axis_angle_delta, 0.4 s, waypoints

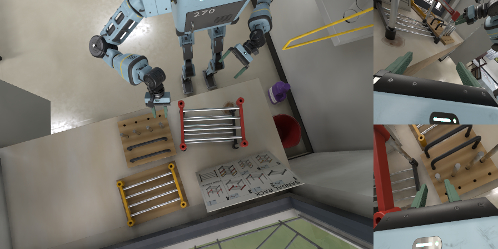R 457 -348 168, 57 -11 -82, -21 -98 -1, 43. L 285 52 113, 50 -83 -24, -74 -55 37, 110. Base. Camera 698 -269 1190, -16 3 -99, 23 97 -1

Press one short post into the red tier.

right position: 0.9 -0.4 -1.6
left position: 0.0 0.0 0.0
base: 0.0 0.0 0.0
